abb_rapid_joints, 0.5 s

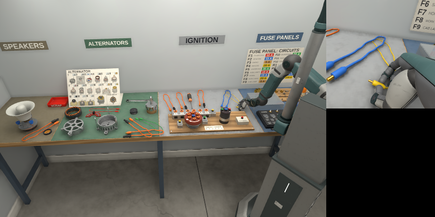R joints -78 62 103 -34 48, 148 605 857, -37 41 -83, 74 67 0, 0, tips 18 36 106, 19 57 107, 6 44 69. Torso joints 745. Base. Camera -1165 -212 1895, 47 66 -58, 81 -59 -2
MoveAbsJ [-78.4,62.0,103.3,-33.7,48.2], vmax, fine, tool0;
g_MoveTo 0.0;
Set_thumb [18.4,36.3,105.7];
Set_index [18.8,56.7,106.8];
Set_middle [6.4,43.6,68.7];
Set_torso [745.2];
Set_base [0.0,0.0,0.0];

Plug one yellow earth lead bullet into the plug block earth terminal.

MoveAbsJ [-78.4,62.1,103.3,-33.8,48.2], vmax, fine, tool0;
g_MoveTo 6.3;
Set_thumb [16.9,31.3,107.1];
Set_index [17.8,62.7,107.8];
Set_middle [6.4,43.9,74.2];
